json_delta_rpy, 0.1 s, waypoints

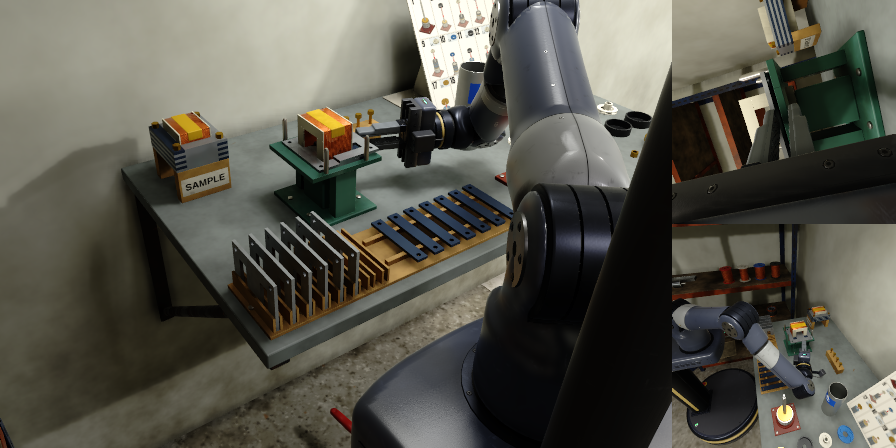R 586 -161 91, 33 95 0, 0 0 -100, 13. Base. Camera -153 405 566, 67 -47 -58, -56 -83 1

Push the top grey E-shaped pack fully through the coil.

{"arm": {"position": {"x": 1.6, "y": 19.9, "z": -0.4}, "rotation": {"roll": 0.0, "pitch": 0.1, "yaw": 0.0}}, "base": {"forward": -0.1, "left": -0.2, "turn_left": 0.0}}
